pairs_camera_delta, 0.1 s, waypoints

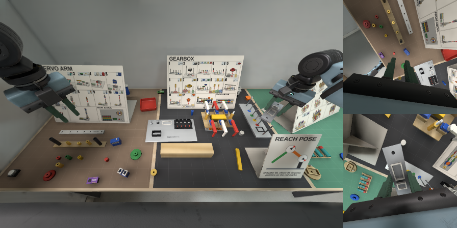R 450 -17 503, 0 66 75, -64 -58 50, 39. L -328 4 367, 1 65 76, 60 -61 52, 24. Base. Head 0 49. Camera 1305, 0 -66 -76

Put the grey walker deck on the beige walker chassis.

R: position x=-38 y=-7 z=+5 rotation rx=+0.1 ry=-17.3 rz=-19.9 grip=-10 | L: position x=+0 y=+0 z=+1 rotation rx=+0.3 ry=-0.4 rz=+0.3 grip=+1 | base forward=+0 left=+0 turn_left=+0.0 | head pan=-0.4 tilt=+0.0
